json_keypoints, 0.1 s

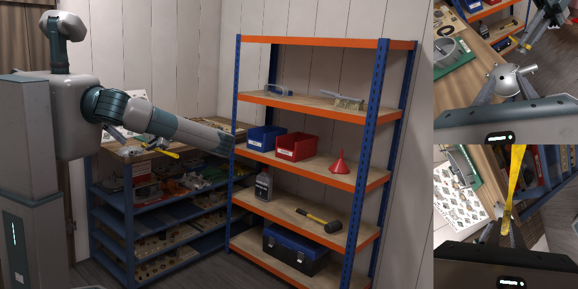R 576 41 924, 14 83 -54, -65 -34 -68, 21. L 553 190 931, 45 -56 -69, -75 -66 4, 58. Base. Camera -822 -1152 1470, 84 47 -28, 50 -86 4
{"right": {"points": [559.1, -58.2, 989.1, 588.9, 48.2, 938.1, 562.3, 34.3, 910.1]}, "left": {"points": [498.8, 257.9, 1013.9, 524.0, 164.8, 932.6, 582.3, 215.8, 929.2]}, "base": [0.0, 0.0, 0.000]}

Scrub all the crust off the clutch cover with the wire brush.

{"right": {"points": [541.0, -58.0, 971.8, 571.6, 47.5, 922.5, 561.9, 40.7, 906.0]}, "left": {"points": [501.9, 258.9, 987.2, 526.9, 164.9, 907.0, 587.5, 213.3, 906.6]}, "base": [0.2, 0.1, 0.000]}
